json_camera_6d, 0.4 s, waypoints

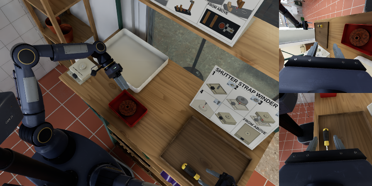R 307 393 961, -57 -14 81, 66 -66 35, 55. L -75 -30 1027, 57 80 19, -37 4 93, 52. Base. Camera 1157, 0 -47 -88
{"right": {"position": [0.307, 0.393, 0.961], "rotation": [-0.490, -0.735, -0.469, 0.661, -0.664, 0.349], "gripper": 0.055}, "left": {"position": [-0.075, -0.030, 1.027], "rotation": [-0.734, 0.598, -0.320, -0.373, 0.039, 0.927], "gripper": 0.052}, "base": [0.000, 0.000, 0.000]}

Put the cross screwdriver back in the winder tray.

{"right": {"position": [0.315, 0.393, 0.947], "rotation": [-0.478, -0.736, -0.480, 0.664, -0.660, 0.351], "gripper": 0.055}, "left": {"position": [-0.075, -0.031, 1.027], "rotation": [-0.736, 0.596, -0.321, -0.373, 0.039, 0.927], "gripper": 0.052}, "base": [0.000, 0.000, -0.001]}
